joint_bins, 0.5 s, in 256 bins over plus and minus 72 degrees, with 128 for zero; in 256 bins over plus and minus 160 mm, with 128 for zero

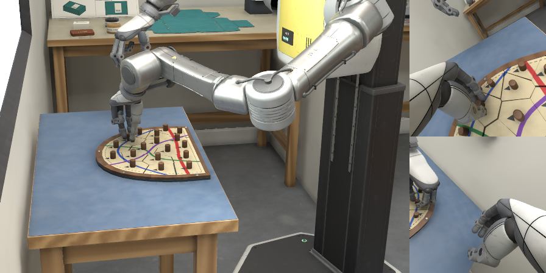R joints 120 72 -124 126 -118 49 -89, 531 -231 158, 0 0 -100, 100 -1 0, 29, tips 15 28 134, 25 73 135, 7 74 135, -10 44 71. L joints 61 32 -60 99 78 -61 -16, 614 -36 29, 0 0 -100, -7 100 0, 10, tips 16 -37 135, 26 -63 135, 7 -64 136, -11 -45 64. Torso joints 661. Base. Camera 1172 1552 679, -41 -84 -36, -90 44 1

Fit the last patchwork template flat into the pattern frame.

128 128 128 128 128 128 128 71 128 128 128 128 128 128 128 128 128 128 128 128 134 134 134 134 133 121 136 73 127 136 128 128 120 128 128 121 128 128 129 134 128 128 128 128
